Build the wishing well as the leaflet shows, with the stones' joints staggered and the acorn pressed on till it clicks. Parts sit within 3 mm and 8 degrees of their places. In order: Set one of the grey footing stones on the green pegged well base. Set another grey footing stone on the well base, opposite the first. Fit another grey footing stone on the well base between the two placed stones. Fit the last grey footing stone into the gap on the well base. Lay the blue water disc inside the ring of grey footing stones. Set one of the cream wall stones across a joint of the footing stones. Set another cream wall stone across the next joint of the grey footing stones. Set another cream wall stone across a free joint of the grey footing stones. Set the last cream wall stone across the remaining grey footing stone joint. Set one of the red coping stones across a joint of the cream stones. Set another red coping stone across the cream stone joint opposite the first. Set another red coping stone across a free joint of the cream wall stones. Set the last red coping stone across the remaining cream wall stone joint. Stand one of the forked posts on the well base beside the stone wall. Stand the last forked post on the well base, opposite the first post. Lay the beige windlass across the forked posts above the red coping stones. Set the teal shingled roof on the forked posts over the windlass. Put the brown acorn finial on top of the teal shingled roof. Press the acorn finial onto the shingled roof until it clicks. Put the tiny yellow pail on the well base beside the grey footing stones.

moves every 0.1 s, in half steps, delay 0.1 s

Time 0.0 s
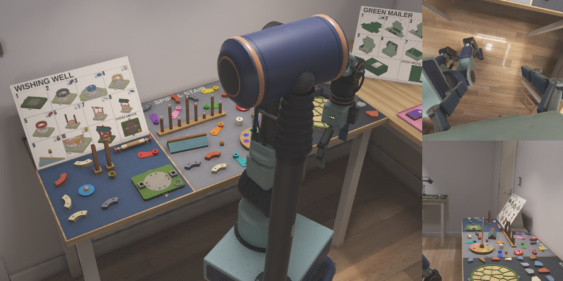C538 R587729528500600500559499581138e537615471

hold
B501499499
B504495495
B508490490
B512485484
B515480480
B518476475
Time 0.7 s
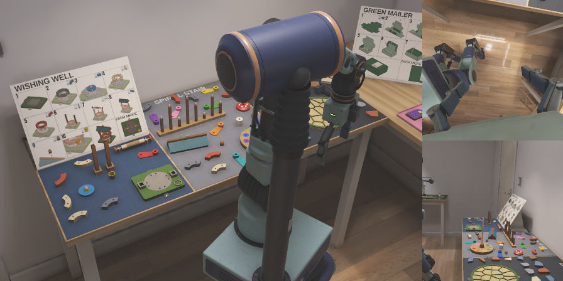C538 R589729532500600501561499579138e536615476

B521472471
B524469468
B526466465
B527464464
B528462462
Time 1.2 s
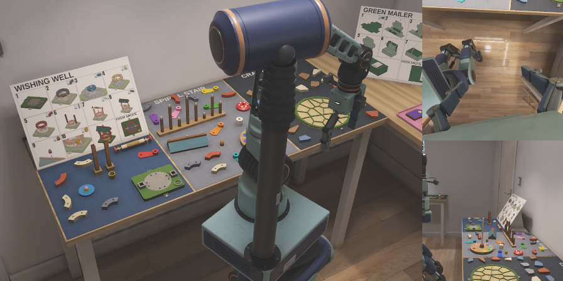C538 R596729546500600501569499572138e538615496

B528462461
B528462461
B527463462
B527463463
B526466465
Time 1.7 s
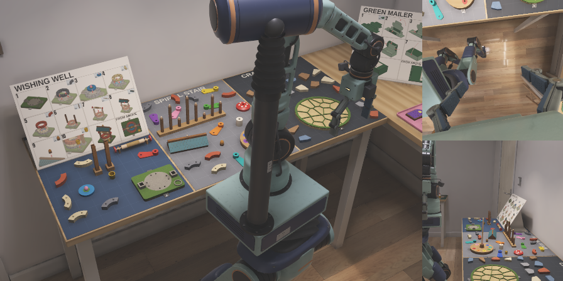C538 R608729562500600500579499561138e543615521

B524468467
B521472470
B519475474
B516480479
B513484484
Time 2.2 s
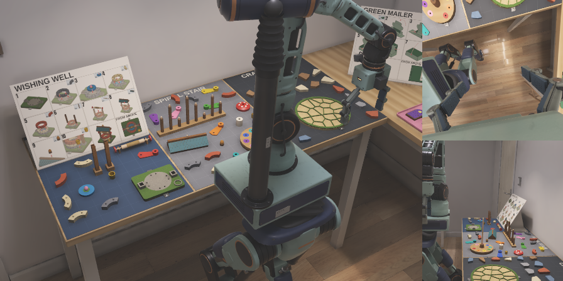C538 R620729574500600500586499551138e551615541

B508489489
B504494494
hold
hold
hold
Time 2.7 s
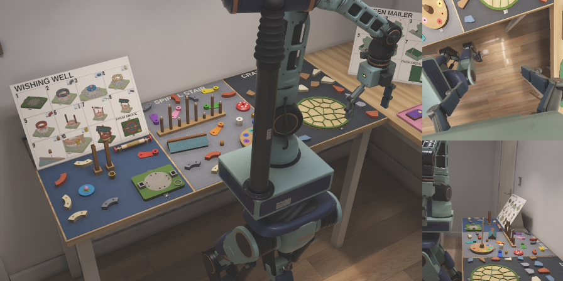C538 R624729578500600500588500548138e553615547

hold
hold
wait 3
R504500512500500500460
R506500525500498500460
R496500548500496500460
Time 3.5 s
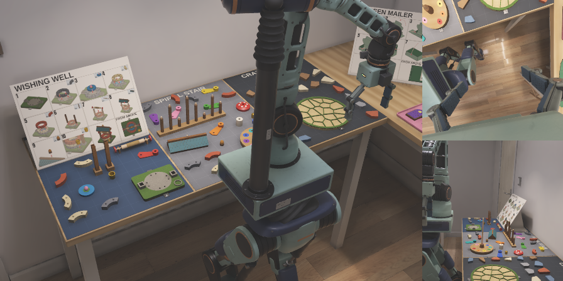C538 R624729578501600500588499548137e554615548

R481500569500496500460
R459502582500496500461
R441502586500496500500
R431500581
R424500579501496502500
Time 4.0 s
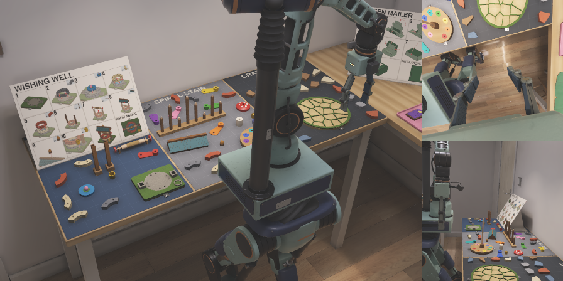C538 R617729597501600500586500551077e556616550

R419500572
R414500566
R410500559502498499500
R406500554
R401500548501498502500
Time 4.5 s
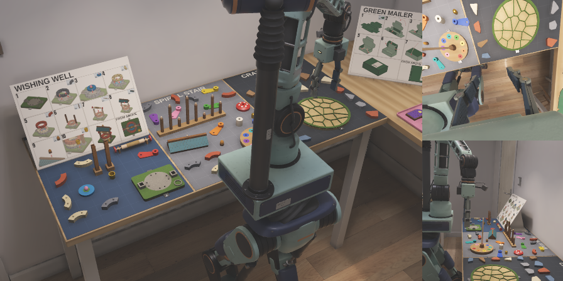C538 R595729616501600500585499553078e554616552

R401500541
R396500534501498502500
R396500527
R394500518501498502500
R391500511
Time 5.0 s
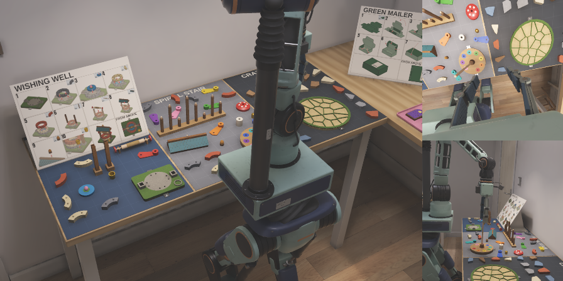C538 R567729627501600500584499554078e551616553

R391502504500498503500
R393502497500498503500
R390502489501498502500
R391502481501498502500
R393502472
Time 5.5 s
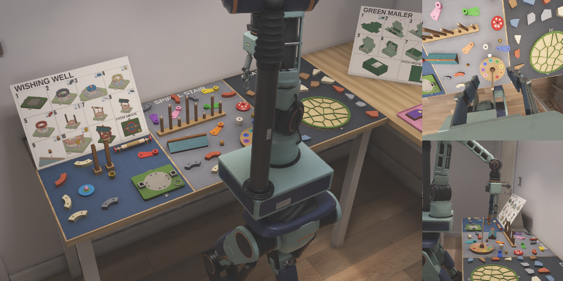C538 R538729628501600500583499556078e548616553

R398504466500498503500
R400504459
R403504452500498503500
R405504446
R412504441498496501500
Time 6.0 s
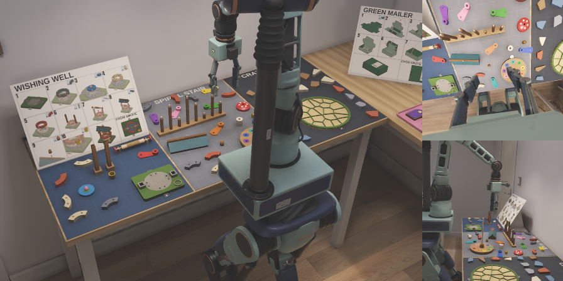C538 R509730618501600501582499557078e545616552

R416504433
R421504429
R428506419501496502500
R439508418
R466508438498498501500e511500512
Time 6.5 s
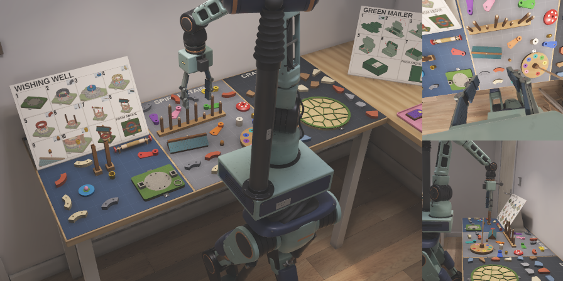C538 R486731600501600501581499559078e543616551

R491502464e534500532
R504498475e550502545
R503494468500498503500
R503492468
R504496475500498503500
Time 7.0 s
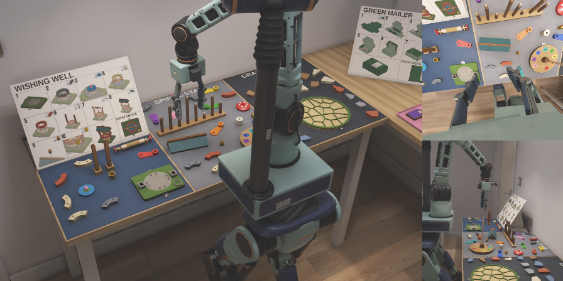C538 R483733589501600500580499560078e549616556

R504502475
R507504475
R511516472500498500500
R517530465
R514532475
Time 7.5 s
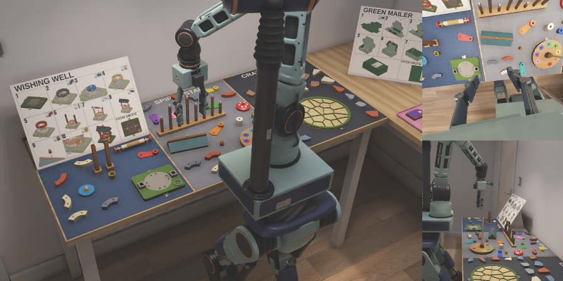C538 R485734582500600500579500561078e556617560

R507524490
R502514499
hold
R500500500
hold
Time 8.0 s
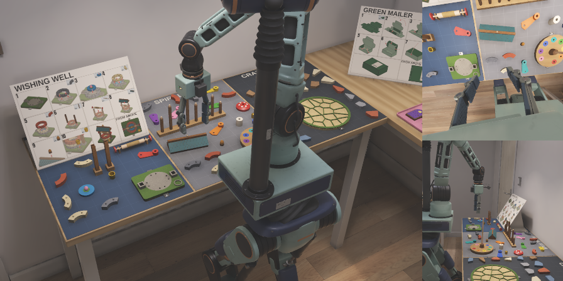C538 R486739578500600500579500561078e554617559

hold
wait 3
Re503502515
Re510506530
Re514510539
Re516512545
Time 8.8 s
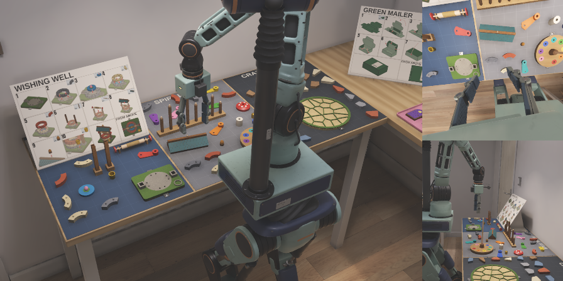C538 R486739579500600500579500561078e555617562

Re516514548
Re514518549
R500506500e507516540
R498518501e491506519
R497538500e468498501
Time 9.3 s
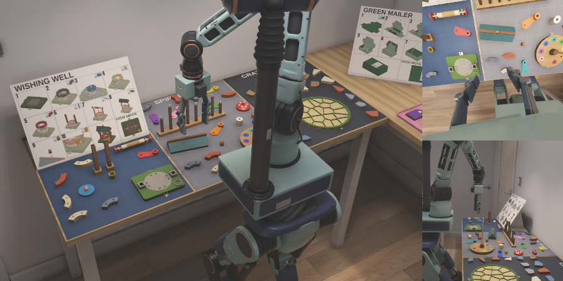C538 R486740578500600500579500561078e559621574

R494562499e443496500
R491576502e433504517
R492582503e433516537
R495582504e432526550
R496576501e437530546
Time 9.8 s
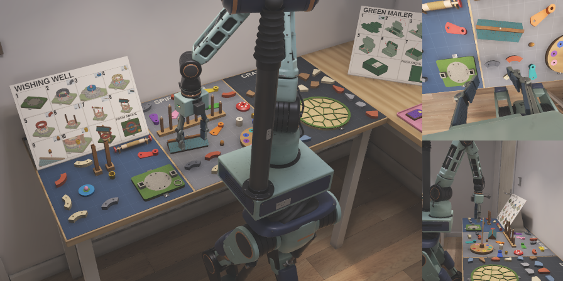C538 R485759579500600500579500561078e545622580

R496566501e443528537
R497548500e456522525
R500528500e474512512
R500514500e487506502
Re496502498
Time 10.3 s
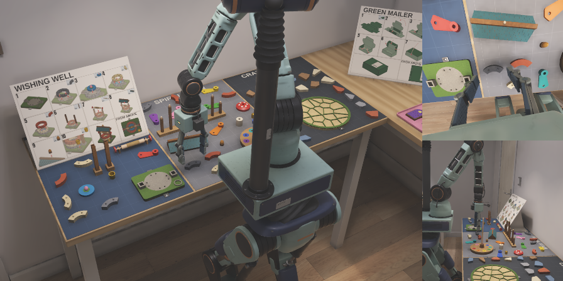C538 R484772579500600500579500561078e532629589

hold
hold
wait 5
R501500502
hold
hold
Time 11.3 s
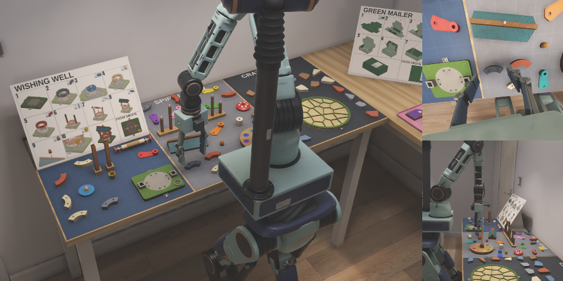C538 R484772579500600500579500561078e531629589

hold
R500504500502502499500
R500508500502506499500
R500510500500512500500
R501512502500516500500
R503514500500518500500
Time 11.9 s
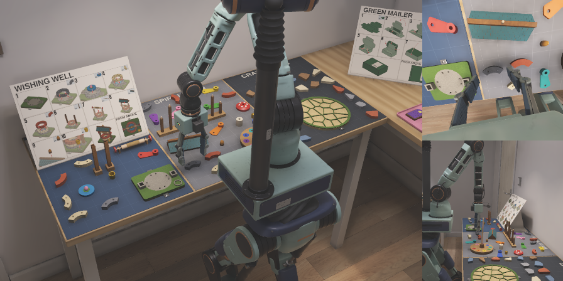C538 R484774579500600500582500557078e530629589

R503518500500516500500
R502524499500510500500
R500528500
R498524501
R501516502500500500460
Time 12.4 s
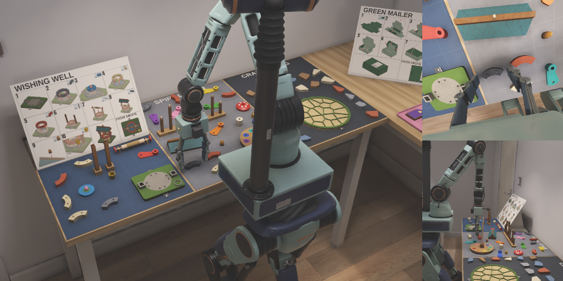C538 R485779579500600500588500548078e524632590

R500508500500500500460
R500502500501500502460
R500500500501500502460
R500500500500500500490
R500500500499500498490
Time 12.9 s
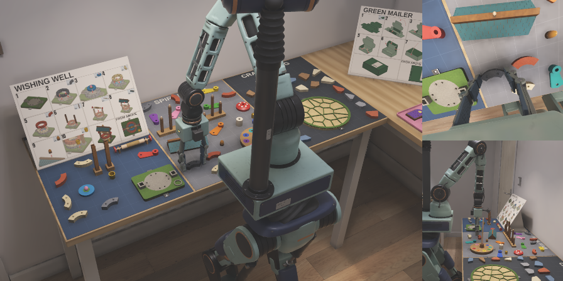C538 R485782579500600500588500548063e521633590

R500500500500500500490
hold
hold
hold
hold
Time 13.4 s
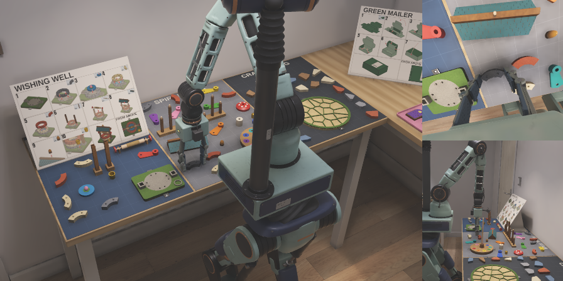C538 R485782579500600500588500548063e521633590

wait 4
R500488500
R500474500
R496454495500494500500e545480494
R488442491499484498500e552478489
R481456487499474498500e531488495
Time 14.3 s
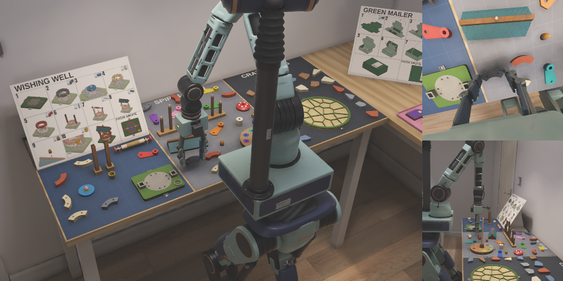C538 R484774579500600501586500551063e527630589

R473478480500466500500e505502506
R469492478500462500500e489510516
R470496480498462501500e485514516
R470496480498462501500
R470496480500462500500
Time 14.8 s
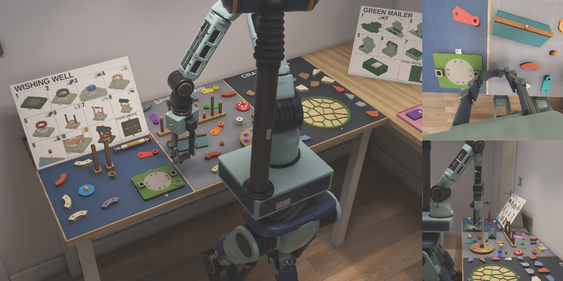C538 R477769574500600500565500576063e529630590

R469498478500462500500
R470498480500462500500
R470496480500462500500
R472496479498462501500
R472496479498462501500e481522519
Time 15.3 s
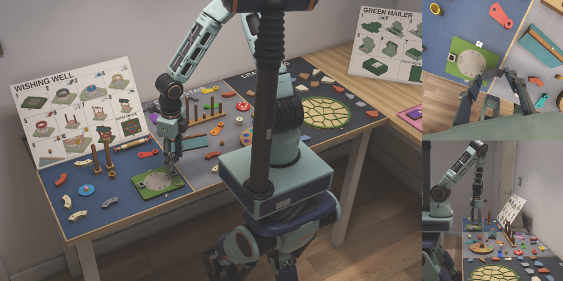C538 R469768568500600500534500594063e523634593

R470496480500462500500e479522518
R470498480500464500500e478522514
R470498480500462500500e478520511
R472496479501462502500e477520509
R472496479500464500500e477520509
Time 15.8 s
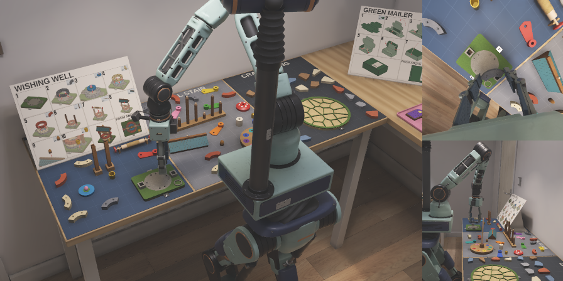C538 R460768563500600500498500600063e517640597

R470496480498462501500e477520509
R470498480498462501500e474522509
R473498480500464500500e475522506
R476502481500466500500e474522505
R477514485501470502500e471524504
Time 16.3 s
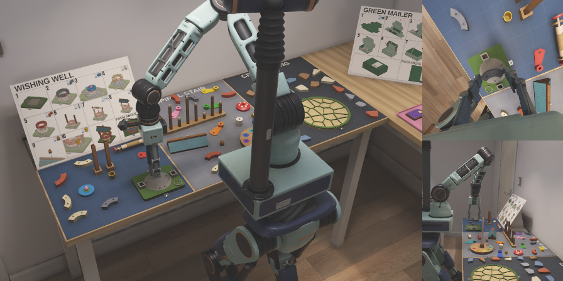C538 R453767557500600500464500593063e510646600

R482526489501476502500
R490528493500486500500
R498522497
R499512498
hold
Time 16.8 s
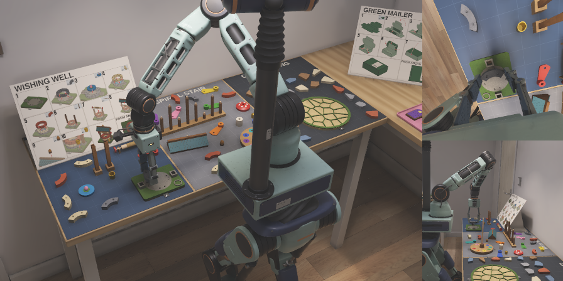C538 R450773555500600500451500587063e504651601

hold
hold
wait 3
R500508500
R499516498
R499518498
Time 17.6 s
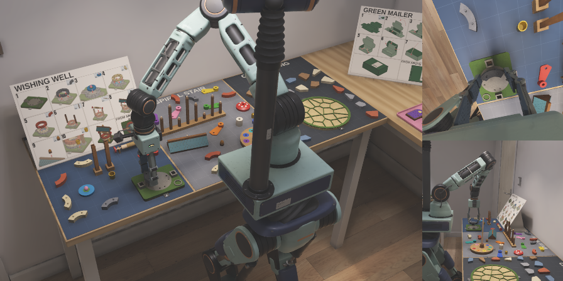C538 R450774555500600500451500587063e503652601

R499518498
R502514499
R500510500
R500508500
R500508500
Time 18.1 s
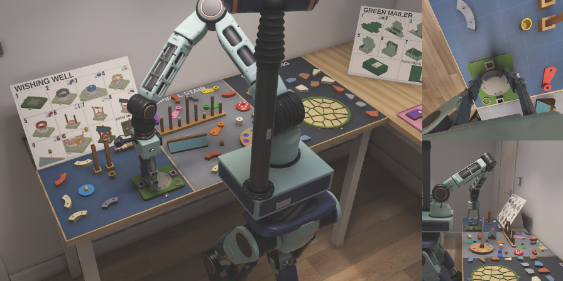C538 R449778555500600500451500587063e501654600

R500506500
hold
hold
R500500500500500500510
R500500500500500500509
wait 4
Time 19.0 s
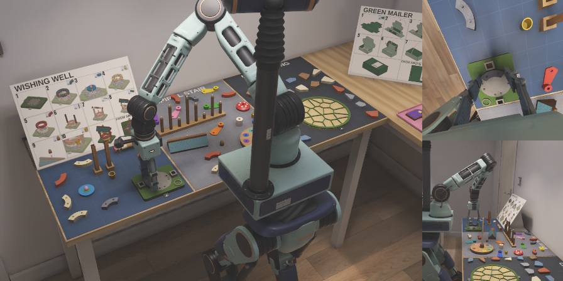C538 R449779555500600500451500587064e500654600

hold
hold
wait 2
R500488500
R501474502
R503452510e533480508
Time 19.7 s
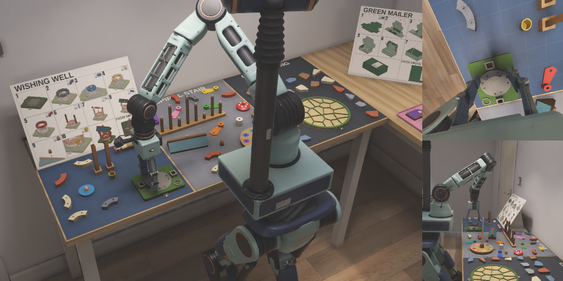C538 R449777555500600500451500587072e501654600

R503436525500502500460
R509436556500506500500
R515444584499510498500
R520452597499512498500
R518454599500512500500e576486526
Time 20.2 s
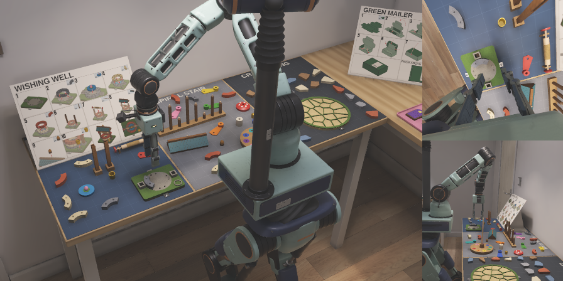C538 R452762568500600500455500590041e515646604

R517454597500512500500e571492522
R517456597500512500500e565494517
R518456599502512499500
R518456599502512499500
R516464600502512499500
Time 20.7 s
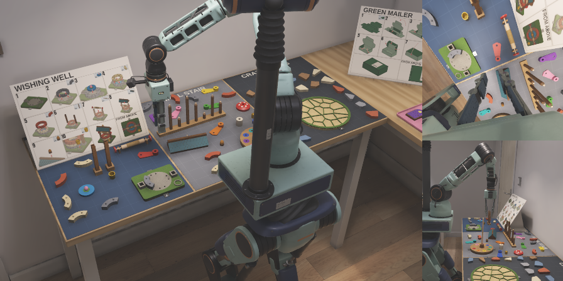C538 R457749595499600500466500594032e535643609

R519472603500512500500
R520484605500512500500e531518519
R520494607502512499500e523524525
R518502609502512499500
R520502607502514499500
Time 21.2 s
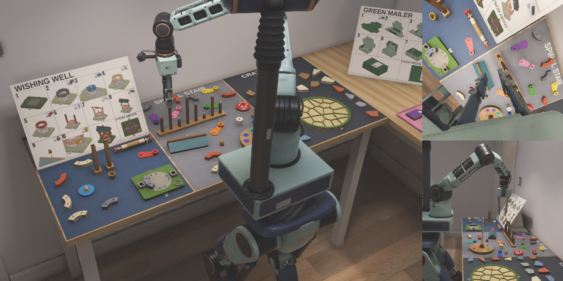C538 R462744623499600500476500597032e545646613

R520502605500514500500
R520500607502512499500
R518502609502512499500e501536524
R517506604503512500500
R518526601503512500500
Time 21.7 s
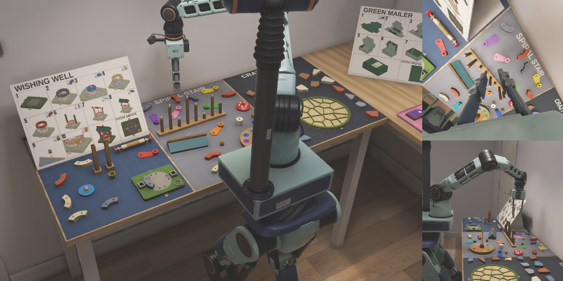C538 R468744652500600499488501599032e547654619

R516542595503512500500
R514556587502512499500
R514562587502510499500
R513564582503510500500e481566529
R514564577503510500500
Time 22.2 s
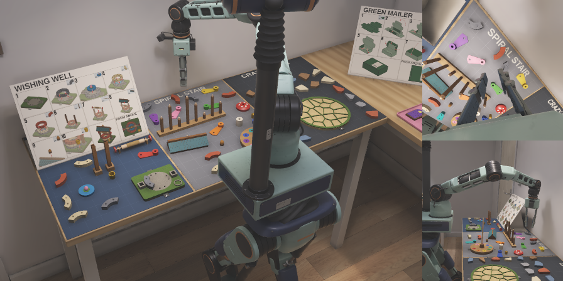C538 R473757678500600499499501600032e542668627

R509562556501506502500
R503556535503504500500
R499540516503502500500
R499526506
hold
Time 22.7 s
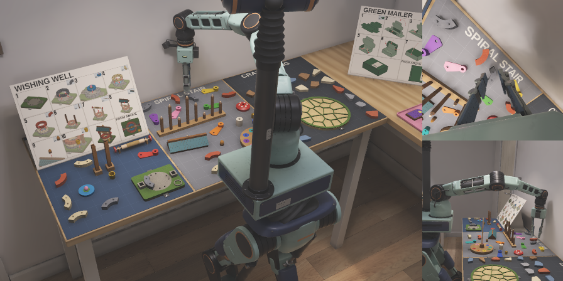C538 R475771688500600499504501600032e538682631

hold
R500500500
hold
hold
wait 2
R499510498500498500500
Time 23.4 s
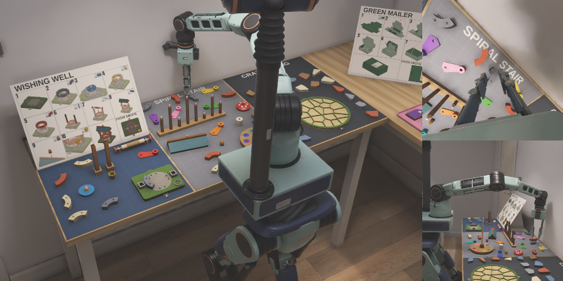C538 R475772689500600500504500600032e538682631

R498522497500496500500
R498532497500494500500
R499538498
R500532500500498500500
R500520500500500500468
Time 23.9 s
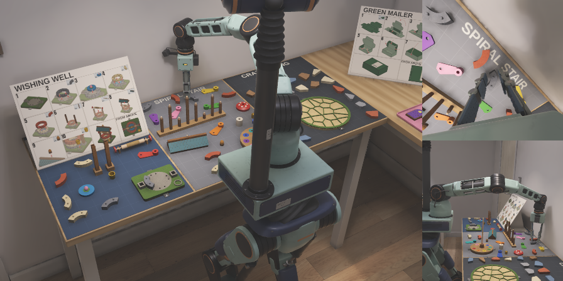C538 R475780688500600500500500600032e537685632

R500508500
R500504500
hold
hold
hold
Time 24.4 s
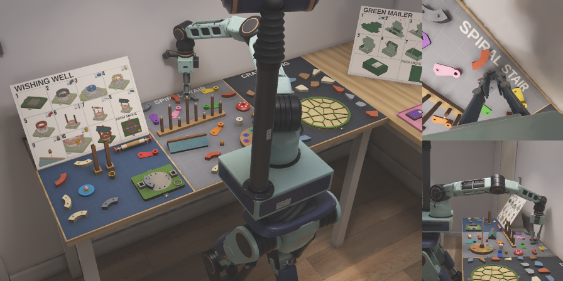C538 R475781688500600500500500600017e537687632

hold
hold
hold
hold
R500502500
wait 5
R500490500
R500474500
R500448493e512476496
R499428481500502500500
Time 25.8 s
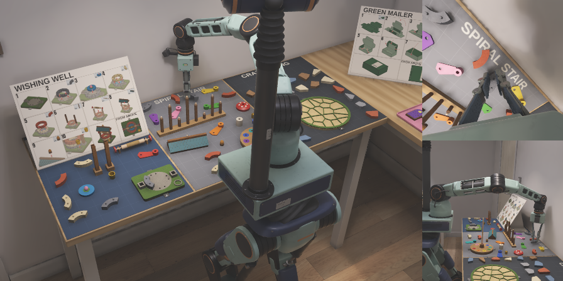C538 R475778688500600500500500600017e537685632

R498416460500506500500
R494416438500508500500
R491420424499510498500
R491422420497512500500
R491426420497512500500e521436467
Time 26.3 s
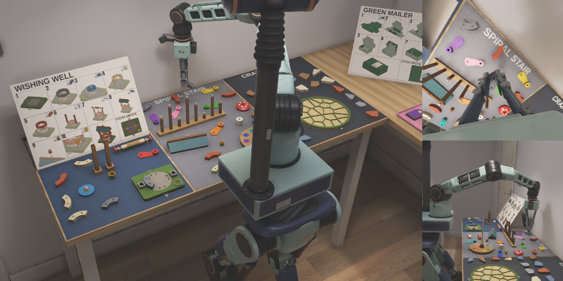C538 R473756673500600501507499600017e543668627

R491430417497512500500e518442467
R490450406497512500500e514444465
R487474395499514498500e510448463
R488490392499516498500e504454465
R486496391497516500500e501456464
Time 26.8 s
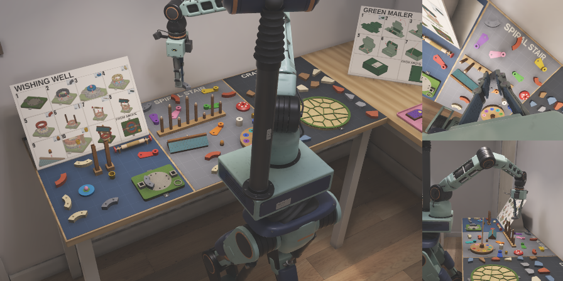C538 R470743648500600501519499598017e548651617

R488500390498514501500e498458464
R488504392498514501500e493462463
R486512391498514501500e485468466
R488524392497514500500e477476472
R488534397499514498500e471480477
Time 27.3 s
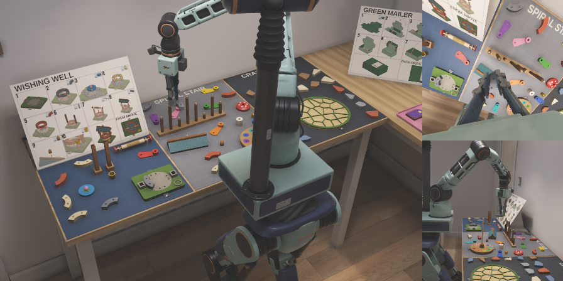C538 R466745618500600501533499594017e546640606

R488540397500514500500e465486479
R488542400498514501500
R489542401498514501500
R489542401498514501500
R488544400500514500500
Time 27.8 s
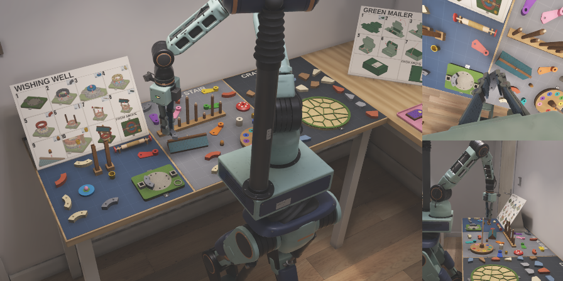C538 R463756591500600501545499589017e535635600

R489542401500514500500e438502476
R490542408498512501500
R495546429498510501500
R495546456500506500500
R497538480500504500500
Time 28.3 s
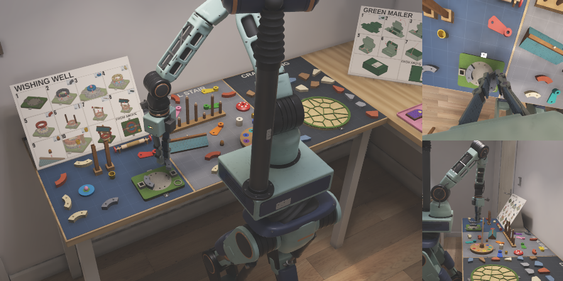C538 R460768568500600501555499584017e518636593

R500526493498502501500
R502512499
hold
R498500501
hold
R500500500
hold
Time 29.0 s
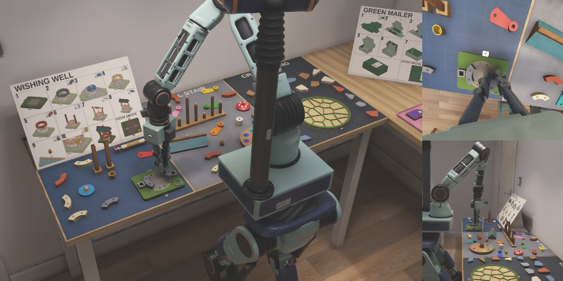C538 R460773566500600500556500583017e513639593

hold
hold
hold
hold
R498498501
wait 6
R500508500
R500516500500498500500
R500520500
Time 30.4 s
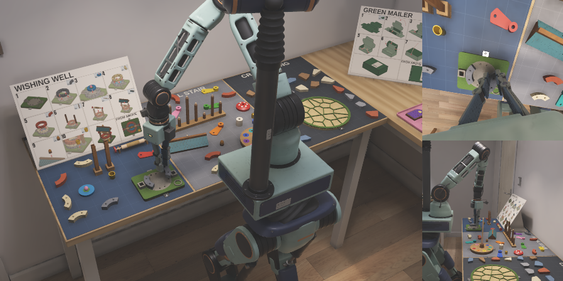C538 R460773566500600500556500583017e513639593

R500516500
R500512500
R500510500
R500510500
R500508500
